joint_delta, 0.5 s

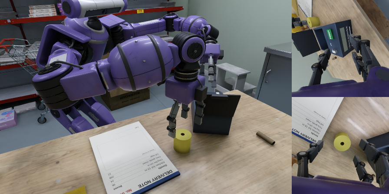R joints 96 77 -48 92 -89 102 -122, 625 -294 984, -1 0 -100, 36 93 0, 96. L joints 113 73 -78 94 -55 49 -133, 673 42 1003, 15 -69 -71, -16 70 -70, 62. Torso joints 369. Camera 711 -760 1346, -36 80 -48, 92 38 -5

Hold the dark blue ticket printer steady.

R496494500499492491501500 L496499502500501495496500
